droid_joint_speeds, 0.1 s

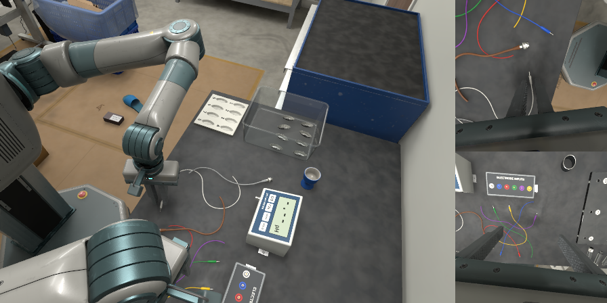R joints 115 15 -103 61 -66 97 -135, 717 -104 210, 0 0 -100, 0 -100 0, 128. L joints 104 36 -101 118 -82 82 -165, 519 140 28, 0 0 -100, -91 -41 0, 18. Torso joints 528. Camera 829 -142 760, -23 57 -79, 90 43 5

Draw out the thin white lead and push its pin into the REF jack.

[0.00, 0.00, 0.00, 0.00, 0.00, 0.00, 0.00, 0.00, -0.05, 0.00, -0.02, -0.03, -0.03, -0.02, -0.02, 0.86, 0.000]
